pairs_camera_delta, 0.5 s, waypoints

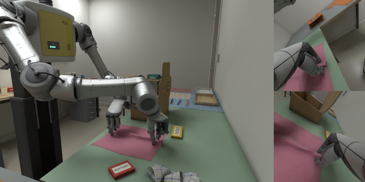R 79 204 666, 0 98 19, 60 -15 78, 7, tips 16 34 135, 17 67 136, 7 47 80, -11 44 71. L -112 187 754, 0 98 19, 23 -18 96, 10, tips 15 -32 134, 16 -69 136, 7 -47 80, -11 -43 71. Base. Camera 344, 0 -98 -19

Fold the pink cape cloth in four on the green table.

R: position x=+0 y=+3 z=+0 rotation rx=+0.0 ry=+0.0 rz=+0.1 grip=-7 thumb thumb_x=+2 thumb_y=+11 thumb_z=+0 index index_x=+1 index_y=-14 index_z=-1 middle middle_x=+0 middle_y=+1 middle_z=+1 ring ring_x=+0 ring_y=-1 ring_z=+0 | L: position x=+0 y=+2 z=+1 rotation rx=+0.1 ry=+0.0 rz=+0.1 grip=-10 thumb thumb_x=+2 thumb_y=-8 thumb_z=+0 index index_x=+1 index_y=+11 index_z=+0 middle middle_x=+0 middle_y=+0 middle_z=+1 ring ring_x=+0 ring_y=+1 ring_z=+0 | base forward=+0 left=+0 turn_left=+0.0
